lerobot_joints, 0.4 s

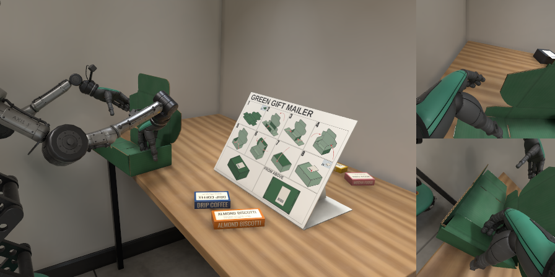R joints 52 14 -25 67 64 -96 -73, 556 -101 838, 0 -1 -100, -11 99 -1, 56, tips 15 -3 126, 21 66 125, 4 69 125, -12 65 121, -28 90 109. L joints 18 22 3 111 37 -66 47, 576 217 920, 29 -65 -70, -92 -40 -1, 96, tips 15 12 123, 21 -106 124, 4 -106 126, -13 -107 122, -28 -105 102. Torso joints 240. Base. Camera 158 -1134 1265, 50 80 -32, 85 -53 1
{"right_j1.pos": 52.5, "right_j2.pos": 14.2, "right_j3.pos": -24.7, "right_j4.pos": 67.0, "right_j5.pos": 64.0, "right_j6.pos": -96.0, "right_j7.pos": -73.0, "right_grip.pos": 58, "right_thumb_x.pos": 15.2, "right_thumb_y.pos": -3.0, "right_thumb_z.pos": 125.5, "right_index_x.pos": 20.7, "right_index_y.pos": 66.5, "right_index_z.pos": 124.8, "right_middle_x.pos": 4.4, "right_middle_y.pos": 69.3, "right_middle_z.pos": 124.9, "right_ring_x.pos": -12.0, "right_ring_y.pos": 65.0, "right_ring_z.pos": 121.3, "right_little_x.pos": -27.7, "right_little_y.pos": 90.2, "right_little_z.pos": 108.9, "left_j1.pos": 18.3, "left_j2.pos": 22.3, "left_j3.pos": 2.6, "left_j4.pos": 111.2, "left_j5.pos": 37.2, "left_j6.pos": -66.4, "left_j7.pos": 46.5, "left_grip.pos": 100, "left_thumb_x.pos": 14.8, "left_thumb_y.pos": 12.1, "left_thumb_z.pos": 123.0, "left_index_x.pos": 21.2, "left_index_y.pos": -106.1, "left_index_z.pos": 123.7, "left_middle_x.pos": 3.9, "left_middle_y.pos": -105.8, "left_middle_z.pos": 125.6, "left_ring_x.pos": -12.6, "left_ring_y.pos": -107.1, "left_ring_z.pos": 121.9, "left_little_x.pos": -28.3, "left_little_y.pos": -104.6, "left_little_z.pos": 102.0, "t1.pos": 239.8, "forward.pos": 0.0, "left.pos": 0.0, "turn_left.pos": 0.0}

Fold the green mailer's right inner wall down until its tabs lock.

{"right_j1.pos": 51.8, "right_j2.pos": 14.0, "right_j3.pos": -25.1, "right_j4.pos": 65.8, "right_j5.pos": 63.3, "right_j6.pos": -94.7, "right_j7.pos": -73.9, "right_grip.pos": 53, "right_thumb_x.pos": 15.2, "right_thumb_y.pos": 0.2, "right_thumb_z.pos": 126.1, "right_index_x.pos": 20.7, "right_index_y.pos": 64.4, "right_index_z.pos": 124.3, "right_middle_x.pos": 4.4, "right_middle_y.pos": 68.6, "right_middle_z.pos": 124.2, "right_ring_x.pos": -12.1, "right_ring_y.pos": 64.5, "right_ring_z.pos": 121.3, "right_little_x.pos": -27.7, "right_little_y.pos": 89.8, "right_little_z.pos": 109.0, "left_j1.pos": 18.0, "left_j2.pos": 22.7, "left_j3.pos": 2.0, "left_j4.pos": 112.7, "left_j5.pos": 32.3, "left_j6.pos": -68.2, "left_j7.pos": 49.3, "left_grip.pos": 100, "left_thumb_x.pos": 14.9, "left_thumb_y.pos": 11.6, "left_thumb_z.pos": 123.3, "left_index_x.pos": 21.2, "left_index_y.pos": -106.5, "left_index_z.pos": 123.9, "left_middle_x.pos": 4.0, "left_middle_y.pos": -105.6, "left_middle_z.pos": 125.5, "left_ring_x.pos": -12.6, "left_ring_y.pos": -107.1, "left_ring_z.pos": 122.0, "left_little_x.pos": -28.3, "left_little_y.pos": -104.9, "left_little_z.pos": 102.5, "t1.pos": 239.7, "forward.pos": 0.0, "left.pos": 0.0, "turn_left.pos": 0.0}
